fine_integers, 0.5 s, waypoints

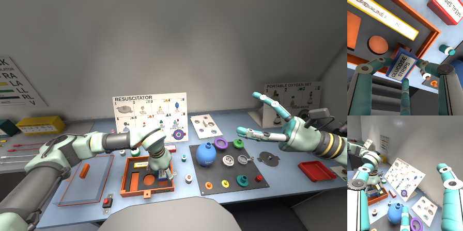R 360 -268 366, 69 72 -7, 69 -68 -25, 142, tips 0 -82 147, 71 41 147, -71 41 147. L 382 -6 74, -1 -13 -99, 86 -51 6, 55, tips 0 34 146, 34 -19 147, -29 -17 146. Base. Camera 109 -13 616, 77 -9 -63, -12 -99 0
36012,-26822,36581,-18282,-5175,-15284,14210,0,-8182,14668,7069,4080,14675,-7069,4080,14674,38196,-584,7411,26365,14900,-1100,5533,0,3404,14624,3448,-1888,14668,-2931,-1651,14586,0,0,0

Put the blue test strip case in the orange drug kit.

36017,-26817,36592,-18282,-5191,-15295,14210,0,-8180,14669,7068,4079,14675,-7068,4079,14675,38173,-425,4511,26361,14898,-1088,4033,0,3217,14535,2709,-1417,14491,-2539,-1443,14488,13,-17,5
